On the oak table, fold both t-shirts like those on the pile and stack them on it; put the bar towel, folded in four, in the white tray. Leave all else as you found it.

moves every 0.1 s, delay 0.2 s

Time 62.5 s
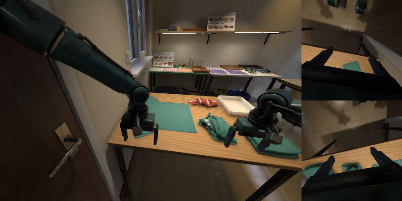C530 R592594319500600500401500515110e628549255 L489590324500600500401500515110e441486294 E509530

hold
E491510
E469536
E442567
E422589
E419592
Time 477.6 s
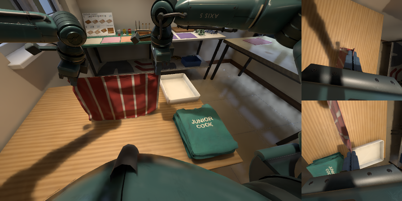C546 R507562354496598520484479597002e578509314 L422565340454588513488480597002e397504278 E490546

R499498510 L498498510
R500500503 L499499504501500501500
hold
R500500500 L500500499
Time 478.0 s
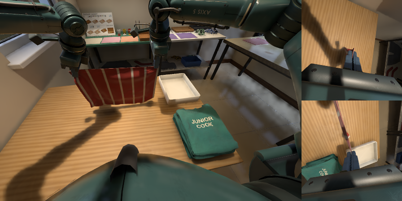C546 R506560362496597523484476596002e574510315 L420562348454587515489478597002e400503281 E490546

hold
hold
hold
hold
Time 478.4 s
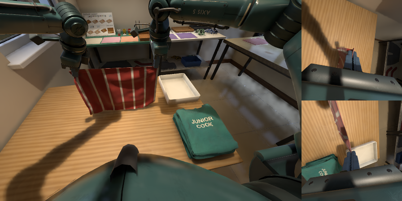C546 R506560363496597524484476596002e574510315 L420562348453587516489477597002e400503281 E490546

hold
hold
hold
hold
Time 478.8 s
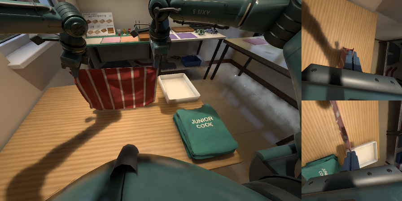C546 R506560363496597524484476596002e574510315 L420562348453587516489477597002e400503281 E490546

hold
hold
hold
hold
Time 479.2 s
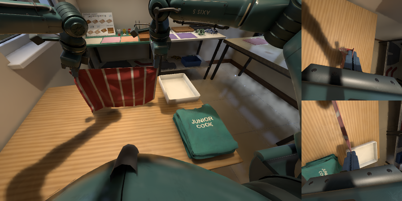C546 R506560363496597524484476596002e574510315 L420562348453587516489477597002e400503281 E490546

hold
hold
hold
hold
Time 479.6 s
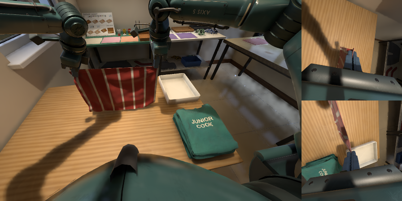C546 R506560363496597524484476596002e574510315 L420562348453587516489477597002e400503281 E490546

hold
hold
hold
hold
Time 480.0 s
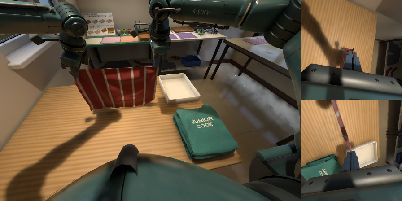C546 R506560363496597524484476596002e574510315 L420562348453587516489477597002e400503281 E490546

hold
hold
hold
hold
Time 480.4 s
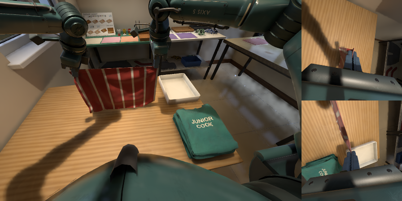C546 R506560363496597524484476596002e574510315 L420562348453587516489477597002e400503281 E490546

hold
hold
R502501492501500500500 L501501492501500500500
R503503483502500500500 L503502483
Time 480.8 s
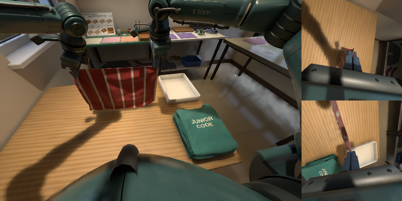C546 R506560363496597524484476596002e574510315 L420562348453587516489477597002e400503281 E490546

R505504474502500500500 L504504474502501500500
R506506468502500500500e517494492 L505506467503501500500
R506508465502500500500 L505508465
R506510464502500500500 L505510464501500501500
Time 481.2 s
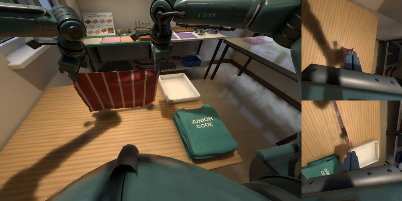C546 R507561356496597526484474595002e579509314 L422563341453587518490475596002e397503278 E490546

R506512466502500500500 L505512465501500501500e491498488
R505513468 L505513468502500500500e492498489
R504512474501500500500 L504511474
R503509481 L502509482501500500500
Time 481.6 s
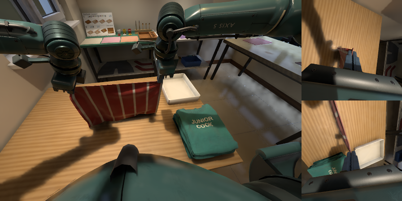C546 R510566340495596529484470594002e585508310 L424568326453586521491472595002e391502271 E490546

R502505491 L501505491
R501502498500500500500 L500502497
hold
L500500500
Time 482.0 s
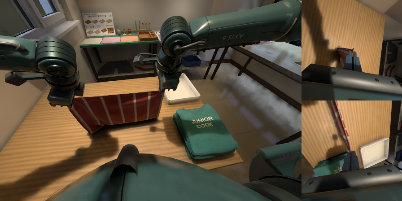C546 R511570332495595530484469594002e588508310 L425571317453585523491470595002e389502269 E490546

hold
hold
hold
hold
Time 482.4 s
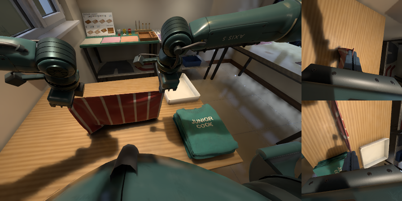C546 R511570332495595530484469594002e588508310 L426571317453585522491470595002e389502269 E490546

hold
hold
hold
hold
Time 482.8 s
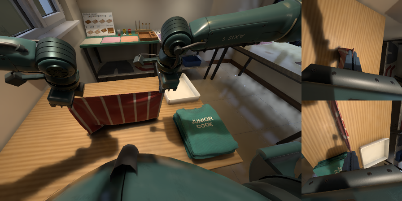C546 R511570332495595530484469594002e588508310 L426571317453585522491470595002e389502269 E490546

hold
hold
hold
R502506492 L501497493
R503513483 L503494485
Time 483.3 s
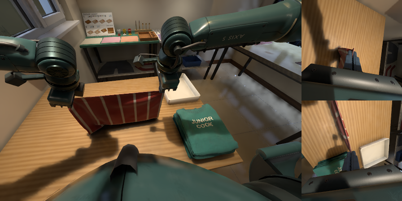C546 R511570332495595530484469594002e588508310 L426571317453585522491470595002e389502269 E490546

R504521473e501502501 L504493476
R504526467e499503502 L506494470
R504528464499500500500e497506504 L507500466498500500500
R505528464498500499500 L506506465497499500500
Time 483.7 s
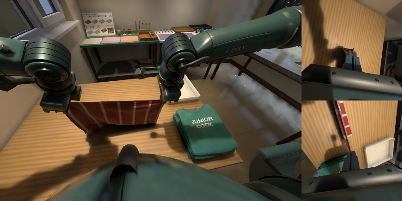C546 R512577323495595530484469594002e588509310 L427569309453585523491470595002e388501267 E490546

R504523470497500499500 L505508470498499500500
R504517479 L503508478498500500500
R503510489 L501505488
L500502496
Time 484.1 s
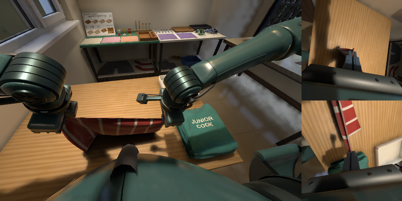C546 R514587309495596528484472595002e586512312 L430571296453586520490472596002e388500265 E490546

hold
hold
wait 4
R502492501499500499500 L499499500499499500500
R503483501497500499500 L498496499497499500500
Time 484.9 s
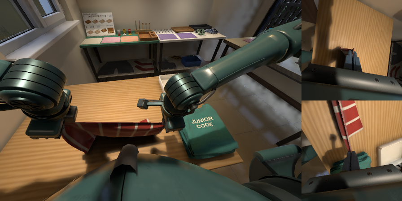C546 R514589307495596527484472595002e585514313 L431572294453586520490473596002e388500266 E490546

R503473502496500498500 L498493499496499499500
R503465502495501498500 L498491499496499499500
R502462501495501498500e507482488 L498489499495499499500e499495494
R501461500495500498500e505483489 L498488499494499499500e500494494
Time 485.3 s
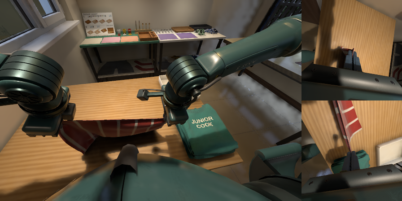C546 R515580307496597523484477596002e588511310 L430570294454587515489477597002e387500265 E490546

R501461500493500498500e504487492 L499487499493499499500
R500464500491500499500e502489493 L500487499493498499500
R500471499493500499500 L500489499493498499500
R500479499495500499500 L500492499495499499500
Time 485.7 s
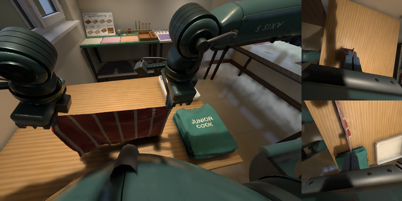C546 R516563307498599513484486598002e591504306 L430565293455589506487487598002e387498262 E490546

R500489500497500499500 L500495499
R500497500 L500498500499500500500
hold
R500500500
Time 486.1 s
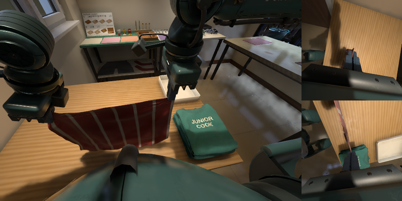C546 R516556307499600507483493598002e591502305 L430562293456590500485493599002e387497262 E490546

hold
hold
hold
hold
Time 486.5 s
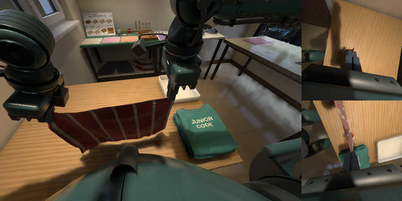C546 R515555307499600507483493598002e591501305 L430562293456590500485493599002e387497262 E490546

hold
hold
hold
hold
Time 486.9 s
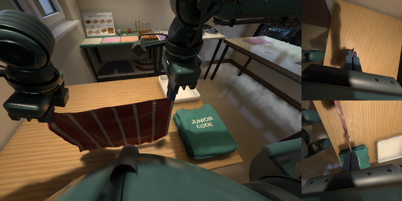C546 R515555307499600507483493598002e591501305 L430562293456590500485493599002e387497262 E490546

hold
hold
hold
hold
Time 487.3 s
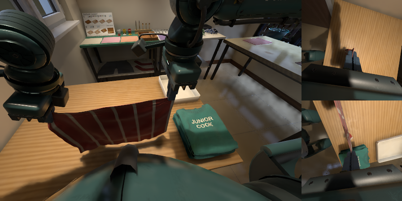C546 R515556307499600507483493598002e591501305 L430562293456590500485493599002e387497262 E490546

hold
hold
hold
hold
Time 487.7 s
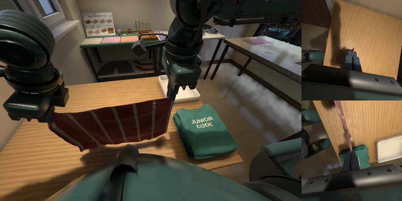C546 R515556307499600507483493598002e591501305 L430562293456590500485493599002e387497262 E490546

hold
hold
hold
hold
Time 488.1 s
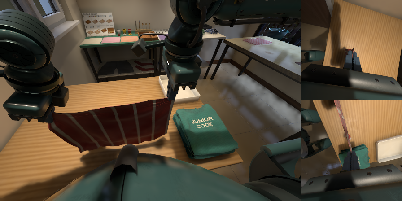C546 R515556307499600507483493598002e591501305 L430562293456590500485493599002e387497262 E490546

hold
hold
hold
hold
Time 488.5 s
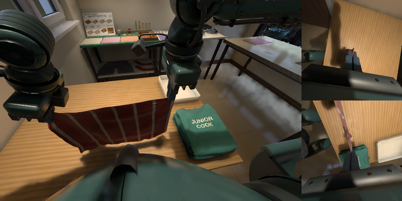C546 R515556307499600507483493598002e591501305 L430562293456590500485493599002e387497262 E490546

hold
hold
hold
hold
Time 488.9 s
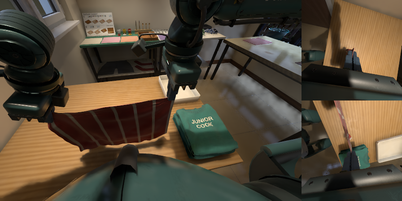C546 R515556307499600507483493598002e591501305 L430562293456590500485493599002e387497262 E490546

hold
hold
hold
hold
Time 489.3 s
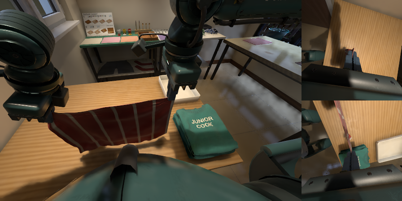C546 R515556307499600507483493598002e591501305 L430562293456590500485493599002e387497262 E490546

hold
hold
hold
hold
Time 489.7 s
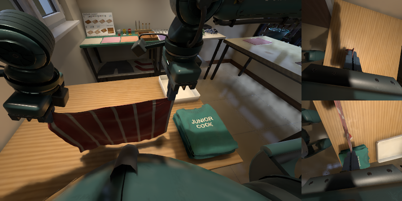C546 R515556307499600507483493598002e591501305 L430562293456590500485493599002e387497262 E490546

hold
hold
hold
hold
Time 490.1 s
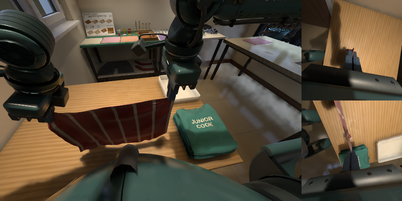C546 R515556307499600507483493598002e591501305 L430562293456590500485493599002e387497262 E490546

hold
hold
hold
B492500500
B479500500
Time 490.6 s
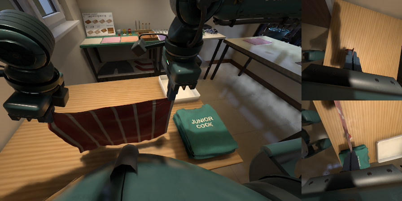C546 R515556307499600507483493598002e591501305 L430562293456590500485493599002e387497262 E490546

B464500500
B452500500
B446500500
B446500500
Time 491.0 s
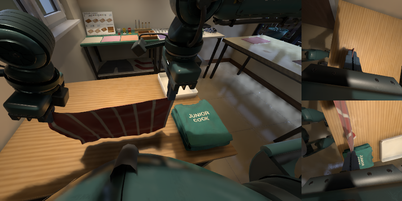C546 R515556307499600507483493598002e590501307 L430562293456590499485493599002e387497264 E490546

B451500500
B462500500
B476500499
hold
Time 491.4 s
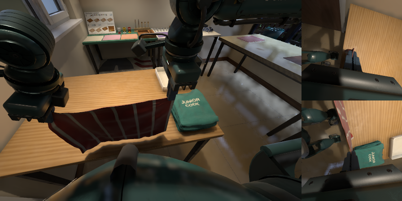C546 R515555307499600507483493598002e590502307 L430562293456590500485493599002e387497265 E490546

hold
L500501502
hold
hold
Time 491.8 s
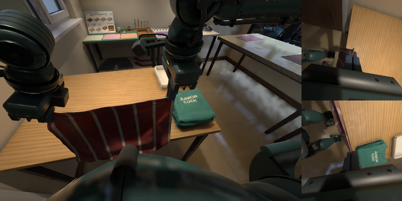C546 R515556307499600507483493598002e591501304 L430562293456590500485493599002e387497262 E490546

hold
hold
hold
hold
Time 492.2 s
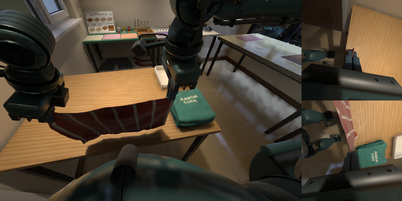C546 R515556307499600507483493598002e591501305 L430562293456590500485493599002e387497262 E490546

hold
hold
hold
hold
